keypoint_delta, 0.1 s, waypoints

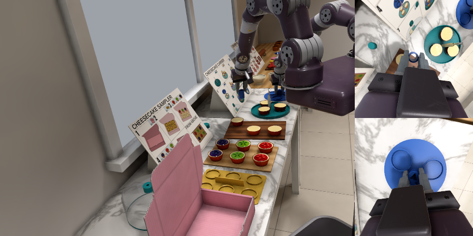R 516 657 1692, 3 94 35, 100 0 -9, 28. L 241 500 1411, -2 89 46, 100 1 3, 27. Base. Camera 686, -7 39 92, 98 17 0

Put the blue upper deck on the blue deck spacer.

R500494500513500499488500501 L568496510490499500514500501 B500501499
